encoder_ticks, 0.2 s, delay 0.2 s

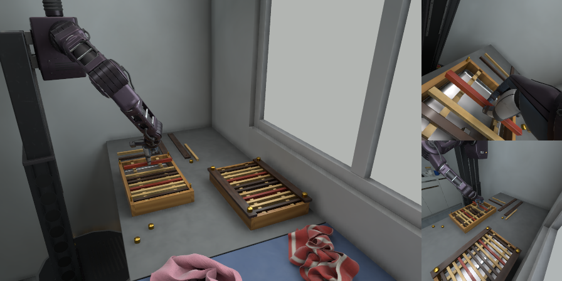R joints 28 74 -83 97 130 -28 -106, 272 -275 81, 1 4 -100, 15 99 5, 0, tips 13 29 105, 13 48 105, 5 37 55, -8 33 50, -17 32 46. Torso joints 850. Base. Camera -52 -1330 614, 47 80 -38, 86 -51 -1
2362,2890,1099,3146,3524,1724,838,0,13,29,105,13,48,105,5,37,55,-8,33,50,-17,32,46,850,0,0,2048

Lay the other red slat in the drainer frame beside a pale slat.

2361,2888,1098,3145,3519,1730,840,0,15,42,101,15,36,102,5,37,55,-8,33,49,-17,32,46,850,0,0,2048
